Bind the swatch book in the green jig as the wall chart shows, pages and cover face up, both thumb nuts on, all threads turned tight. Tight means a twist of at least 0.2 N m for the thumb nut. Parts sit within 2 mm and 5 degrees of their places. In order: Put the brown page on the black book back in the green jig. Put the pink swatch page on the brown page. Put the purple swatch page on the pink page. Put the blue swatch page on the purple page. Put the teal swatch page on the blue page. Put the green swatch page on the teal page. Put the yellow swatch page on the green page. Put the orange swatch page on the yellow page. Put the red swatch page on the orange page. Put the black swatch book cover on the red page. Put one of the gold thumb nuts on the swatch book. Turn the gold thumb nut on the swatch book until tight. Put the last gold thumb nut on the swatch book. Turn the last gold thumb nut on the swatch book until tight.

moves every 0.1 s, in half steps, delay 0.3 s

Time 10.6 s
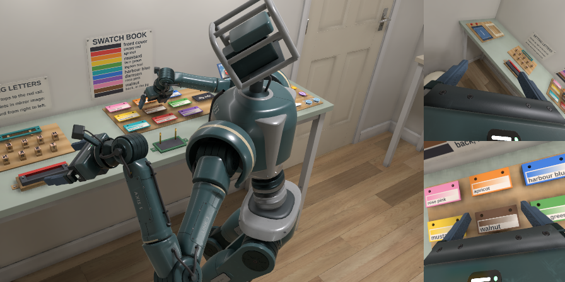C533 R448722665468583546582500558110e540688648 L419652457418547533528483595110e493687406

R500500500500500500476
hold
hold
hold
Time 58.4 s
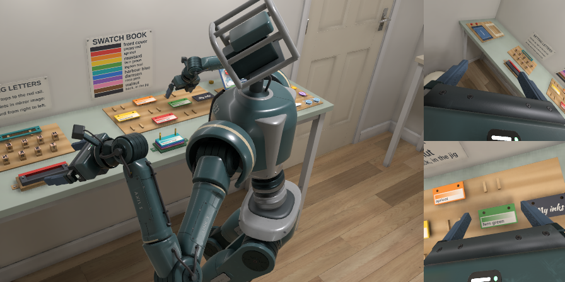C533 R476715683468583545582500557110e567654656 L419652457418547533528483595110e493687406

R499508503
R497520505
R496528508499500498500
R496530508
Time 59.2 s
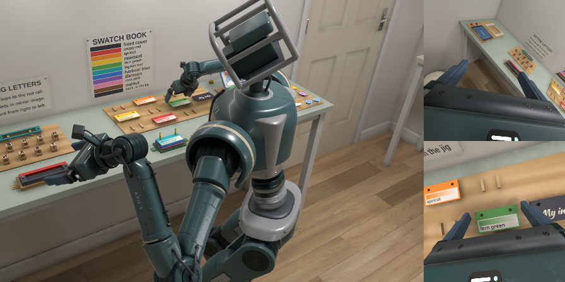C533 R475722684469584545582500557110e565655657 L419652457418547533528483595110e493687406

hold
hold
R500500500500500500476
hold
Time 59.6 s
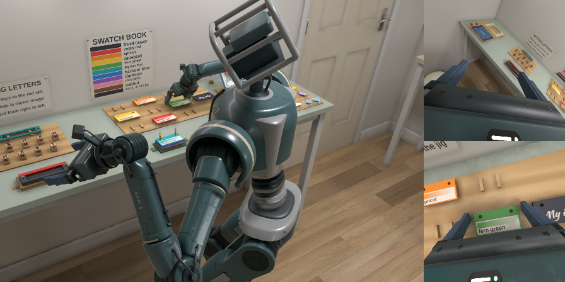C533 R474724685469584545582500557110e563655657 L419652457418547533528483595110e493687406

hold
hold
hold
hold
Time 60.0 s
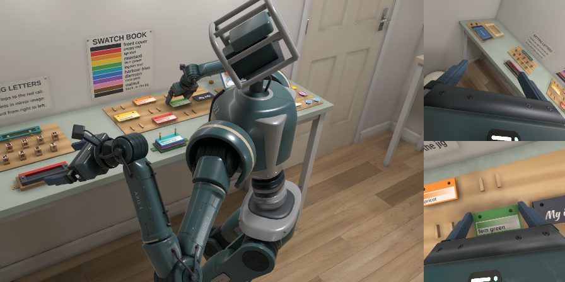C533 R474724685469584545582500557100e563655657 L419652457418547533528483595110e493687406

R500478500
R499452498
R499430492
R500420481
R498436448
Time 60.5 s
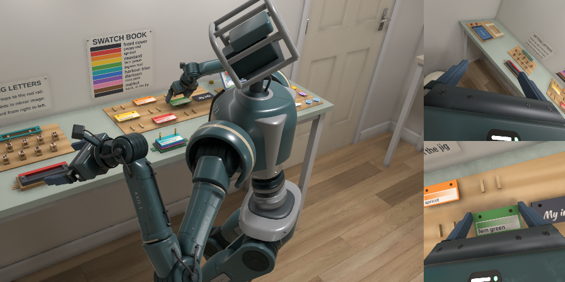C533 R474721685469584545582500557099e564655657 L419652457418547533528483595110e493687406

R494464416500502500500
R493484399
R496496394e469490501
R495500392e456486501
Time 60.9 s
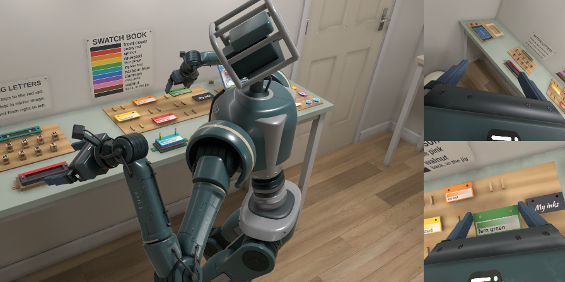C533 R474706676469584545582500557099e566653657 L419652457418547533528483595110e493687406

R493500393
R495502392500502500500
R495502392
R494502395
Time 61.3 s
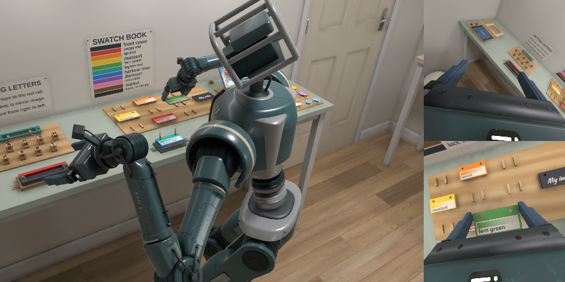C533 R473705652469583546582500557099e560651657 L419652457418547533528483595110e493687406

R494500395e411486484
R495500392e402484474
R495502397498502501500e399490465
R496512409
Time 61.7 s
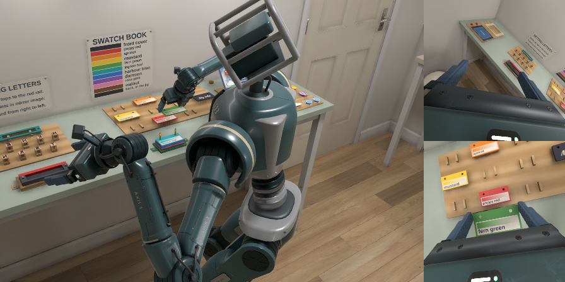C533 R471705631469583546583500556099e543650656 L419652457418547533528483595110e493687406

R498526427
R497532459
R498530482
R500518494
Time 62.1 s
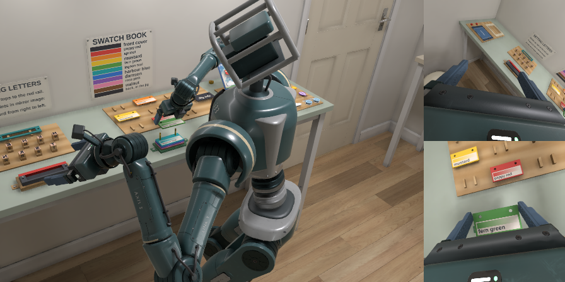C533 R470707607470583546583500555099e521648649 L419652457418547533528483595110e493687406

hold
hold
hold
R501502502
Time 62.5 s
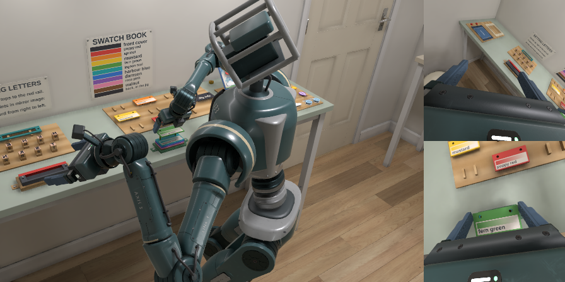C533 R470712603470584546583500555099e515651646 L419652457418547533528483595110e493687406

R501504502
R500508500
R500508500
R500510500
R500510500
R500510500
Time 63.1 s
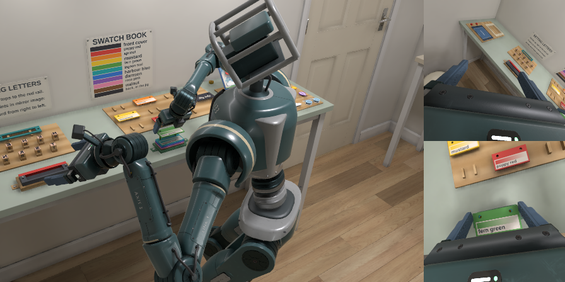C533 R470713603470584546583500555099e515652646 L419652457418547533528483595110e493687406

R500510500
R500510500
R500510500
R500510500
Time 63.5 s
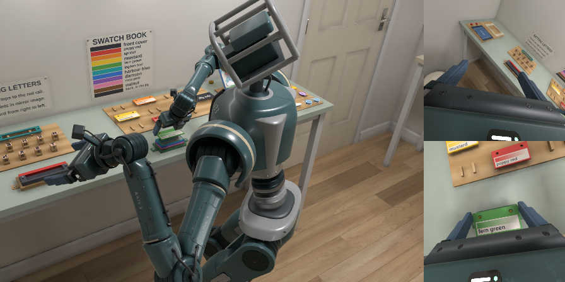C533 R470715603470584546583500555099e515653646 L419652457418547533528483595110e493687406

R500510500
R500510500
R500510500
R500510500
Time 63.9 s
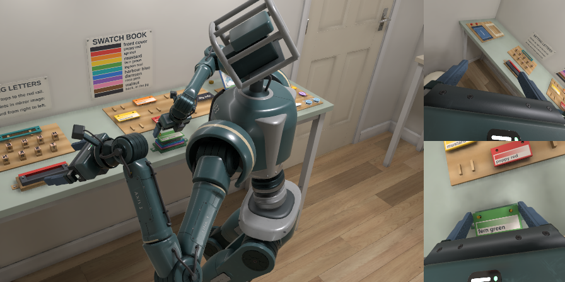C533 R470717603470584546583500555099e514654645 L419652457418547533528483595110e493687406

R502510499
R501508497
hold
hold
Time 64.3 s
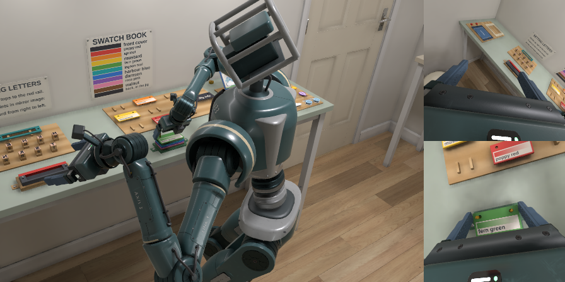C533 R470720603470583546584500555099e514656645 L419652457418547533528483595110e493687406

hold
R500500500500500500511
hold
hold
hold
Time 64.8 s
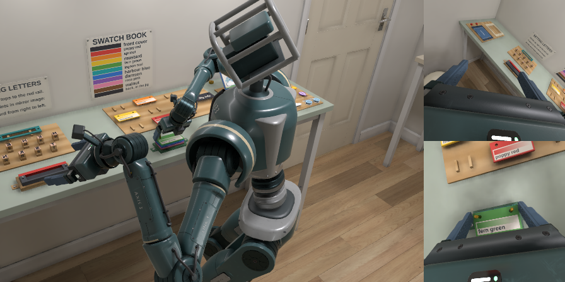C533 R470721603470583546584500555099e514656645 L419652457418547533528483595110e493687406

R501488502
R499466503e503474503 Le499500498
R490444507
R475432520
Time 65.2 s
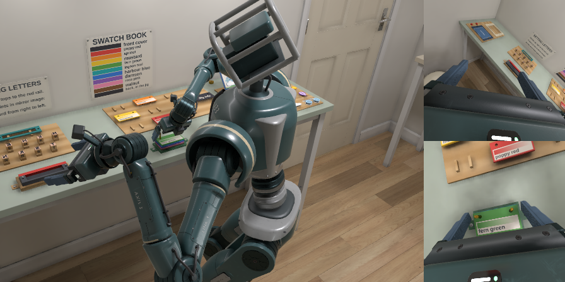C533 R470721603470583546584500555110e514656645 L419652457418547533528483595110e493687406

R456442541502500499500
R435470558
R421492569503500501500
R417500575e505498503
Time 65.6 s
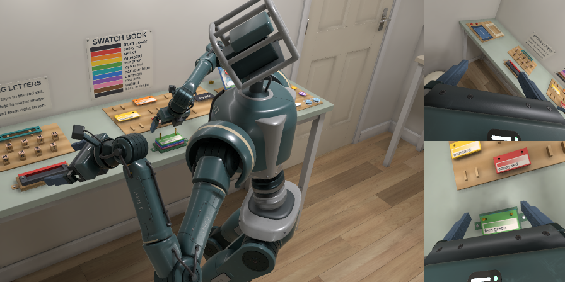C533 R469712604469583546583500555110e516650646 L419652457418547533528483595110e493687405

R418500574503498501500e500496500
R418500572e492500496
R416502573e485504492
R416504573503500503500e477504486
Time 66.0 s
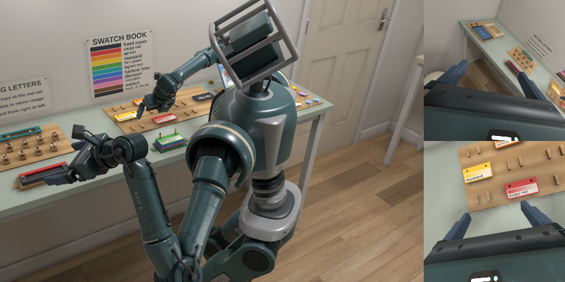C533 R451705620469583547584500555110e519648648 L419652457418547533528483595110e493687405

R422512566
R435528554
R453542538
R477548520
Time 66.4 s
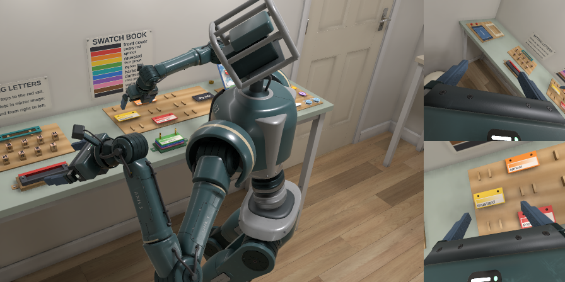C533 R433705636468582548583500555110e516648646 L419652457418547533528483595110e493687405

R492536507
R498516501
hold
hold
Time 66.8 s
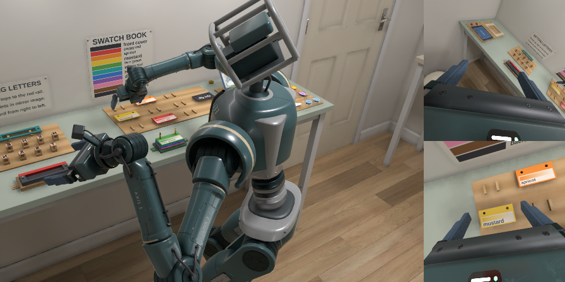C533 R423713645468582548583500555110e510653643 L419652457418547533528483595110e493687405

hold
R497516503500498500500
R494530506500496500500
R494532506
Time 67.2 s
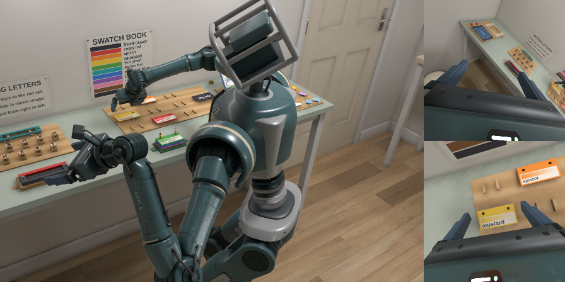C533 R423715646468581548583500556110e510654643 L419652457418547533528483595110e493687405

R495530506500498500500
R497526503
R497518503
hold
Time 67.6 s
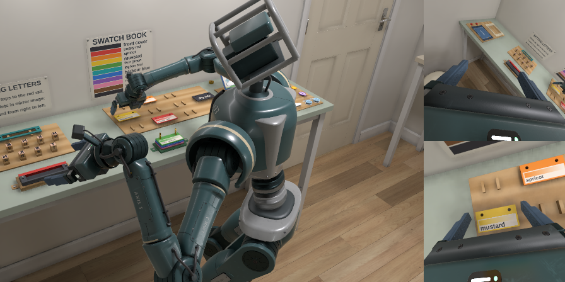C533 R422720647467581548582500557110e510656642 L419652457418547533528483595110e493687405

hold
R500500500500500500476
hold
hold
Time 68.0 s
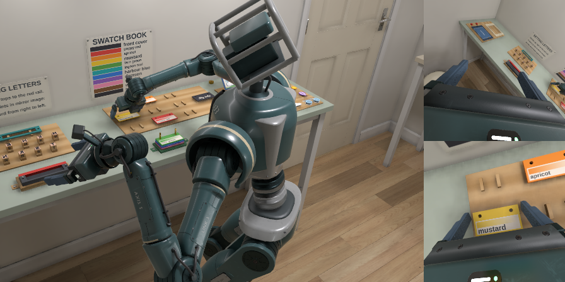C533 R421724647467581548582500558110e509658642 L419652457418547533528483595110e493687405

hold
hold
hold
R500478500
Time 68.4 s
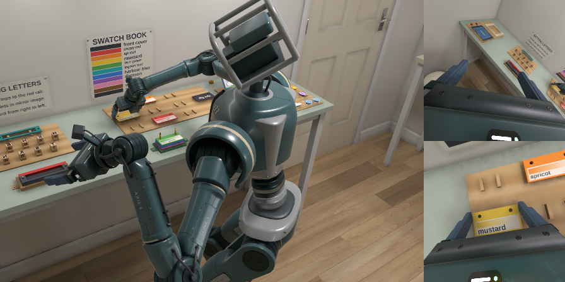C533 R421724647467581548582500558099e509658641 L419652457418547533528483595110e493687405

R500454500
R503432497
R513424489e516456510
R536438468
R559460448500502500500
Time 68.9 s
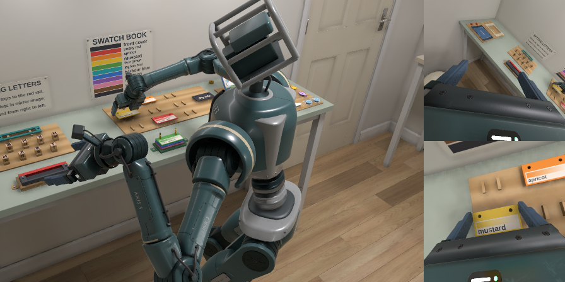C533 R421719647466581548582500558099e510656642 L419652457418547533528483595110e493687405

R572480435
R577494432
R577500432500502500500
R577502432
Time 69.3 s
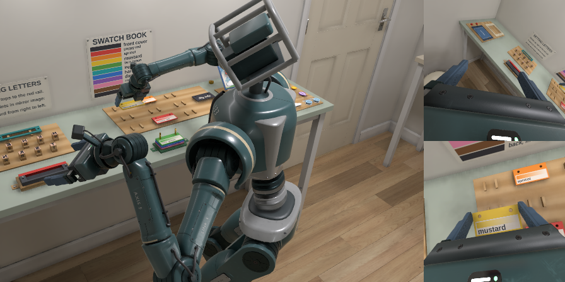C533 R427707642466581548582500558099e515649645 L419652457418547533528483595110e493687405

R576502430e503496501
R579500431499502498500e497494499
R577502432e490496495
R573506433e482502489
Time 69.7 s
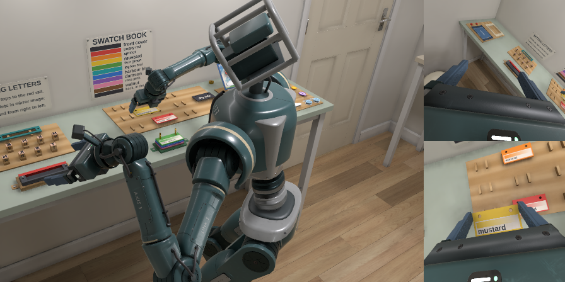C533 R446705625466581548582501557099e519648648 L419652457418547533528483595110e493687405

R564516442
R551526455
R531532471
R513530488
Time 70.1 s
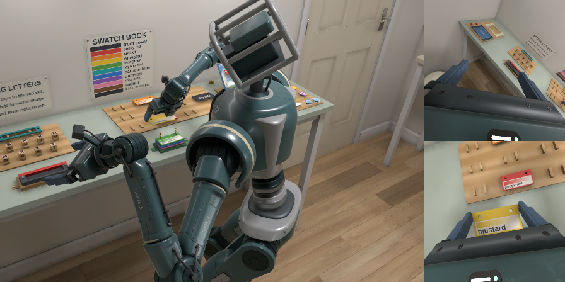C533 R463705610467581548583500556099e518647647 L419652457418547533528483595110e493687405

R503518495
R499506498
hold
hold
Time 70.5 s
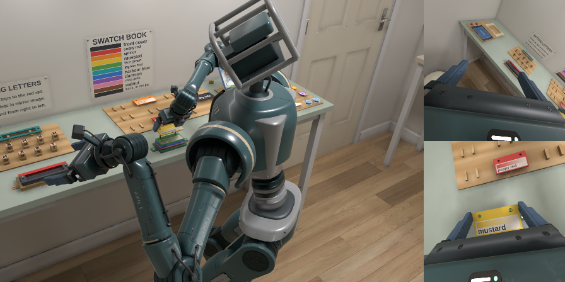C533 R470711603468581549583500556099e514651645 L419652457418547533528483595110e493687405

hold
R502502499
R502506499
R502510499
R500510500
R500510500
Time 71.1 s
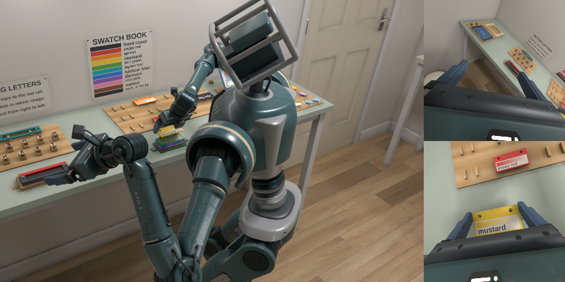C533 R470712603468581548583500556099e514652645 L419652457418547533528483595110e493687405

R500510500
R500510500
R500510500
R500510500
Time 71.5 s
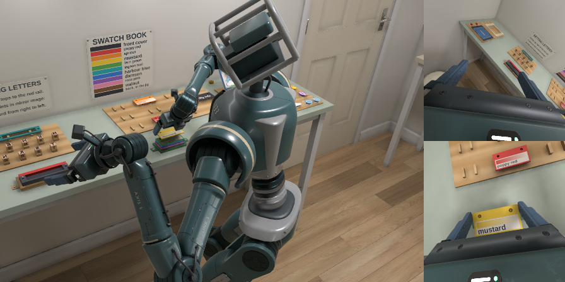C533 R470714603468581548583500556099e513653645 L419652457418547533528483595110e493687405

R500510500
R500510500
R500510500
R500510500
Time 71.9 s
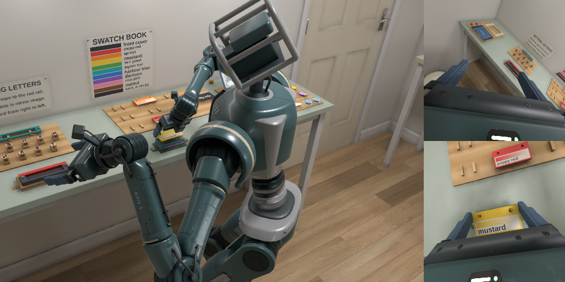C533 R470717603468581548583500556099e513654645 L419652457418547533528483595110e493687405

R500508500
R500504500
R500502500
hold
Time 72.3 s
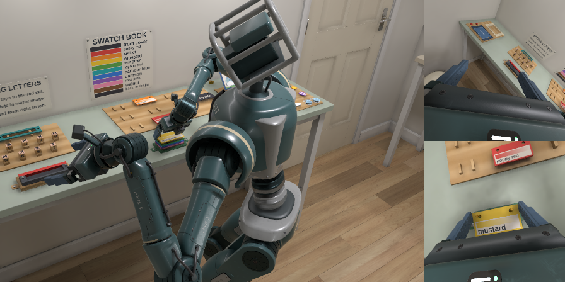C533 R470719603468581548583500556099e513656644 L419652457418547533528483595110e493687405

hold
R500500500500500500511
hold
hold
hold
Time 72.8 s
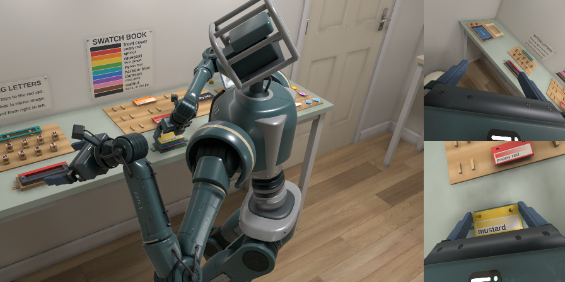C533 R470720603467581548583500556099e513656644 L419652457418547533528483595110e493687405

R500488500
R500466500e503476501
R495446512e516462510
R487432531e533458517
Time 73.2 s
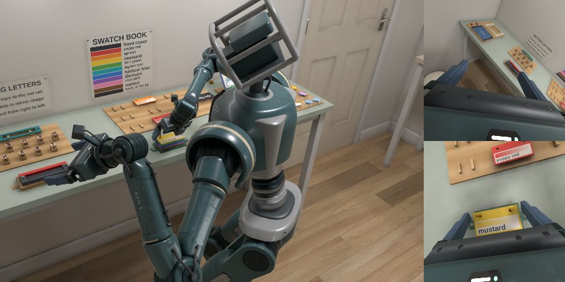C533 R470720603467581548583500556110e513656644 L419652457418547533528483595110e493687405

R475442554e551468528
R465470580e560482529
R457492597
R456500600503500501500
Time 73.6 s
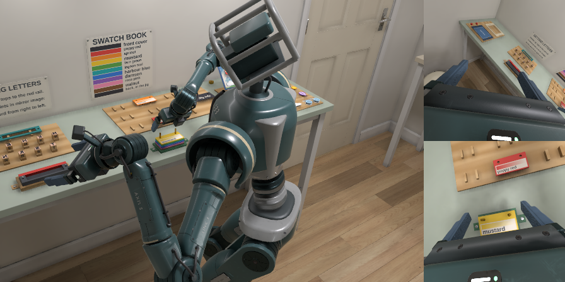C533 R469709606467581548583500556110e517649647 L419652457418547533528483595110e493687405

R455500598
R455500598
R456500600
R456502600
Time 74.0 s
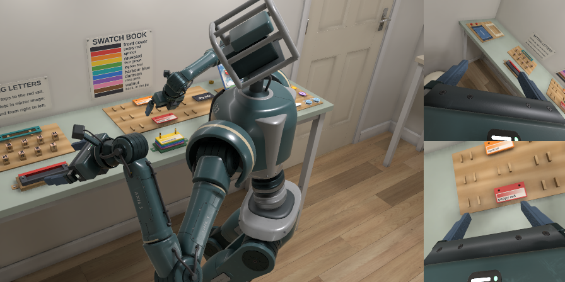C533 R460705626467581548583500556110e530647652 L419652457418547533528483595110e493687406

R455502598503498501500e507500502
R455500598e497496499
R454500599
R454502599
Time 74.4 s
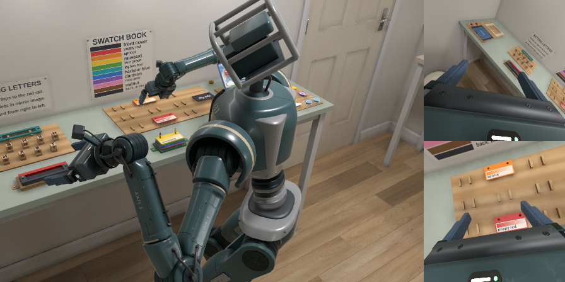C533 R451705648467581549583500556110e535649654 L419652457418547533528483595110e493687405

R459512589500498500500
R467530573
R476544550
R486548523
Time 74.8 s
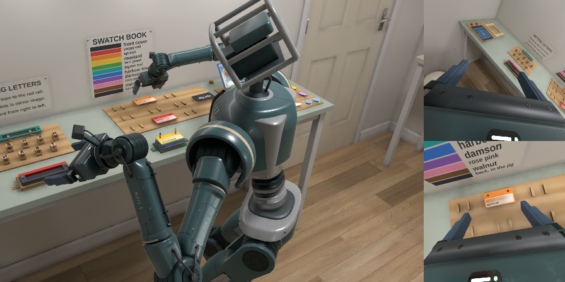C533 R441705671466580549582500557110e533649654 L419652457418547533528483595110e493687405

R493536504
R498516501
hold
hold
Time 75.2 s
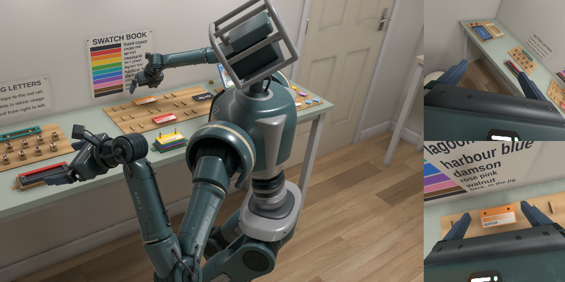C533 R436713683466580549582500557110e528653652 L419652457418547533528483595110e493687405

R499516503
R497528505
R498534507
R495530506
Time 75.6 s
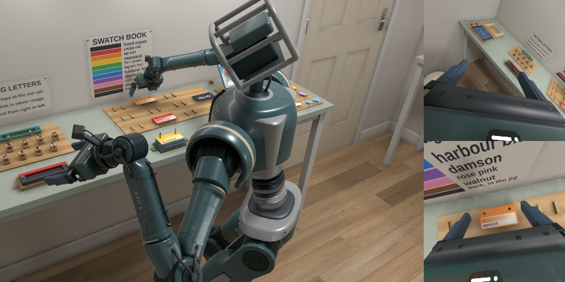C533 R436715683466580549582500557110e528654652 L419652457418547533528483595110e493687405

R497526505
R497518505
hold
R500502500
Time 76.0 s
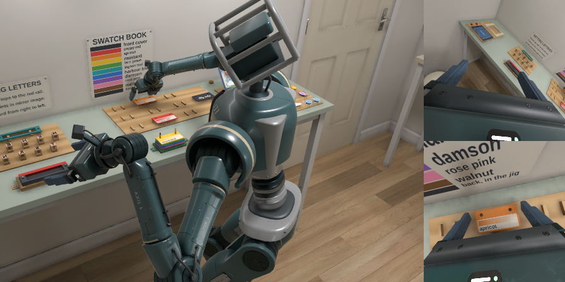C533 R435721684466580549582500557110e526657651 L419652457418547533528483595110e493687405

R499500498500500500476
R500500500
hold
hold
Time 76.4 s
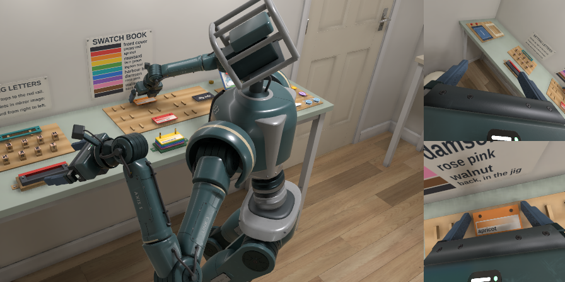C533 R435724685466580549582500557110e525658651 L419652457418547533528483595110e493687405

hold
hold
R500478500
R499454498e508474504
R503430495
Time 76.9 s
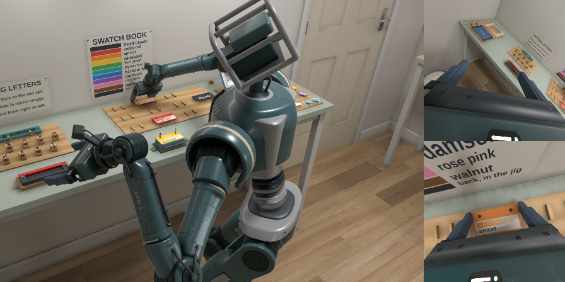C533 R435724685466580549582500557099e525658651 L419652457418547533528483595110e493687405

R506422486
R518436457500502500500
R532458427
R539478412
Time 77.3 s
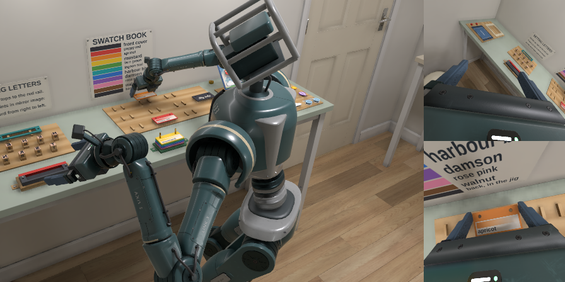C533 R435714684466580549582500557099e527654652 L419652457418547533528483595110e493687405

R542494407
R543500405e518492505
R543500403500502500500e504490501
R543502403e497492499
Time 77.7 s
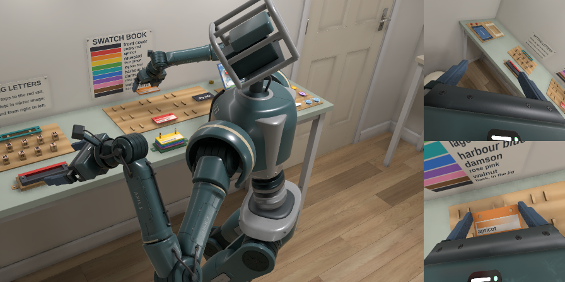C533 R441704670466580549582500557099e533649654 L419652457418547533528483595110e493687405

R541502405
R541502405
R543500403
R542502401498502501500
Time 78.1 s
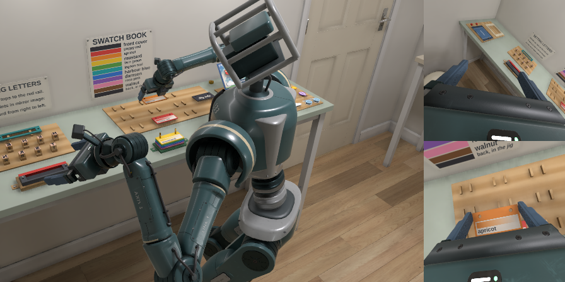C533 R449704651466580550583500556099e535648654 L419651457418547533528483595110e493687405

R541502403
R541502405
R540504408e438496469
R535516420e440502469
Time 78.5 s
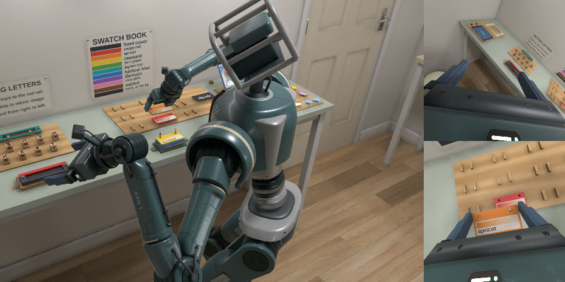C533 R459704627466580550583500556099e530648653 L419652457418547533528483595110e493687405

R527530439e449514472
R516536465
R506530486
R501518496
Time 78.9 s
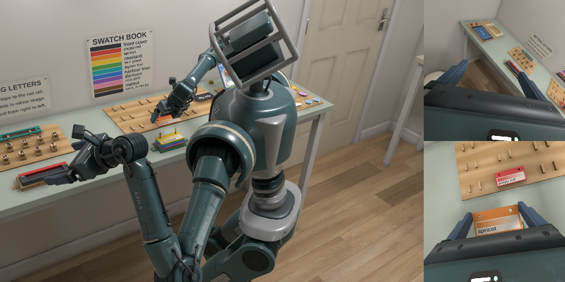C533 R467705609466580550583500555099e518648647 L419652457418547533528483595110e493687405

R500506500
hold
hold
hold
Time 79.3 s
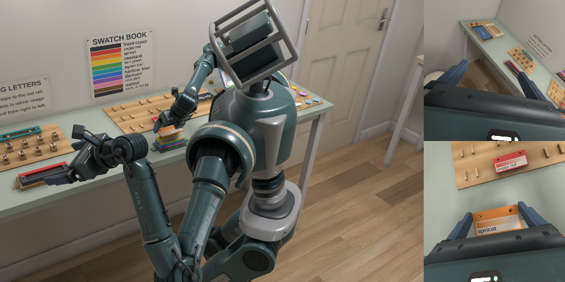C533 R470712603467580550583500555099e513651644 L419652457418547533528483595110e493687405

R500502500
R500506500
R500510500
R500510500
R502510499
R502510499
